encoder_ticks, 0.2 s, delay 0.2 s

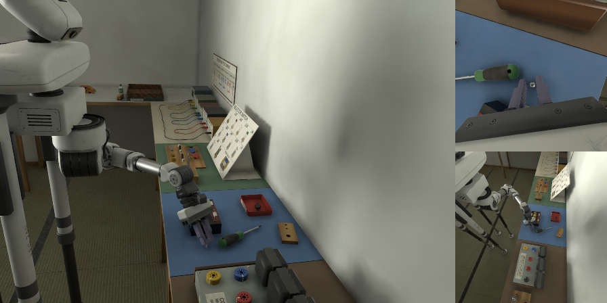R joints -97 71 106 139 111 59 6, 600 13 30, 38 -44 -81, -76 -65 -1, 21. Torso joints 664. Base. Camera 491 -907 709, 16 92 -37, 99 -14 7
946,2855,3253,3633,3313,2719,2115,21,664,0,0,2048

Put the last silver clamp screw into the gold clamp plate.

948,2859,3245,3637,3308,2723,2111,0,664,0,0,2048
